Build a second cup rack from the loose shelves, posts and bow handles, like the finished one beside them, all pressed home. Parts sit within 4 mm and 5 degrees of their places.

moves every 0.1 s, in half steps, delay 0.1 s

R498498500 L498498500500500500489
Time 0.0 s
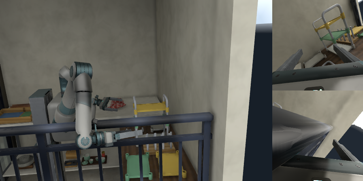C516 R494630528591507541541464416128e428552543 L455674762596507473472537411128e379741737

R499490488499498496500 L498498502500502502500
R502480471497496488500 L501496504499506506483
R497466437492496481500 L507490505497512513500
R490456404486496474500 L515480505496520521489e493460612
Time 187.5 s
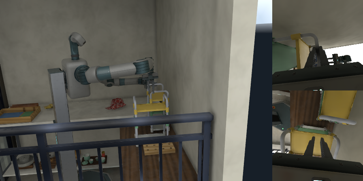C516 R526640727505600501600495507022e506567644 L542643813554496416497400504015e424637847

hold
L498536498
L498540498
L498542498
hold
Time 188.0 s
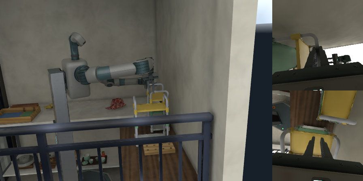C516 R526640727505600501600495507022e506567644 L542643813554495416497400504015e425637846

hold
hold
hold
L498520498
L498506498509500504521
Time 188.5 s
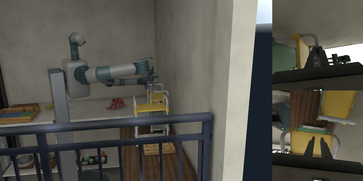C516 R526640727505600501600495507022e506567644 L542643813554494416497400505015e425637846

L498502498
hold
L494484499
hold
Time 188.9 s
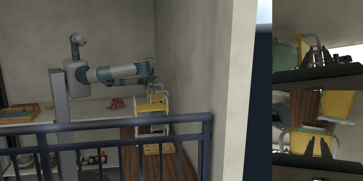C516 R527641727505600500600495507022e506567643 L543644813554498416499400502036e423637848

L491494498
hold
hold
hold
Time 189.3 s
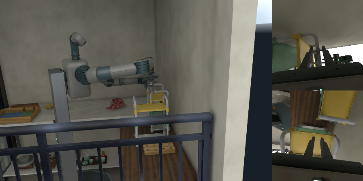C516 R526640727505600501600495507022e506567643 L542643813554499416499400501036e423637848

hold
hold
hold
hold
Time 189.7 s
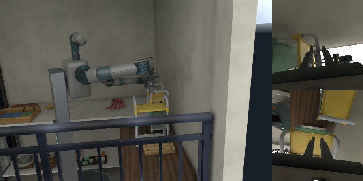C516 R527640727505600500600495507022e506567643 L542643813554499416499400501036e423637848

hold
L496498501
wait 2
L488498509
L480498523
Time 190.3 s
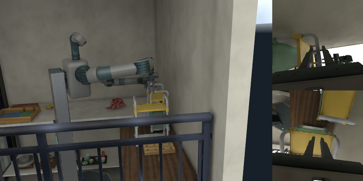C516 R527640727505600500600495507022e506567643 L542643813554499416499400501036e422637848

L463498549
L450498572500500500520
L436500591
L428498601500500500538
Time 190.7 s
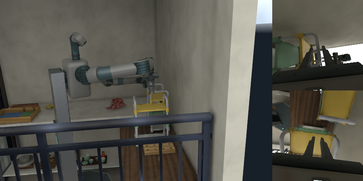C516 R527640727505600501600495507022e506567643 L537644820554499416499400501051e419637851

L426498604
L429498599500500500506
L443500578
L459498556
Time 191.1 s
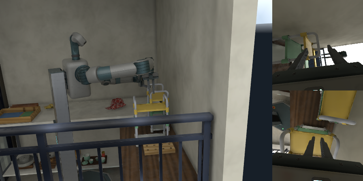C516 R526640727505600500600495507022e506567643 L526644838555499416499400501080e411635860

L476498532
hold
L493498504
hold
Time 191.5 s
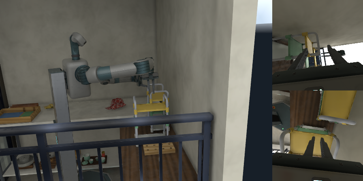C516 R526640727505600500600495507022e506567643 L523644842555499416499400501080e410634861

hold
hold
R498478498500500500517
R496456499500500500540
R491428494503500493528
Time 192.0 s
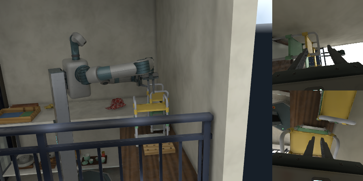C516 R526639727505600500600495507052e506566643 L523644842555499416499400501080e410634861

R483408485505500487518
R467398472510500479500
R457396460511500475500
R446408450513500473500
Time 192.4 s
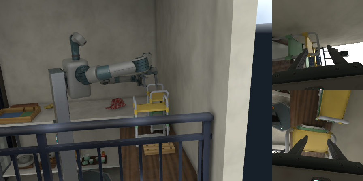C516 R524626725512599504599488507080e502560636 L523644843555499416499400501080e410634861

R446426448512500471500
R454448457511500475500e464478438
R465466469508500482500e474488454
hold
